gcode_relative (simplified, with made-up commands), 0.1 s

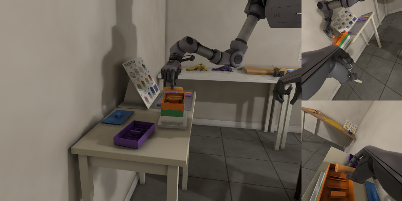R 594 -153 187, 11 21 -97, 74 64 22, 6, tips 15 32 124, 22 62 125, 5 44 64, -12 42 58, -27 39 52. L 281 219 190, 0 -1 -100, -46 89 -1, 21, tips 15 -29 124, 22 -65 126, 5 -65 125, -11 -40 66, -27 -38 59. Base. Camera 1110 851 455, -36 -89 -29, -93 37 0

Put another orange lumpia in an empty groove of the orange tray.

T1 G91 G1 X2.1 Y4.1 Z-13.6 A0.2 B-0.2 C0.0 S0.0
T2 G91 G1 X0.0 Y0.0 Z0.0 A0.0 B0.0 C0.0 S20.6
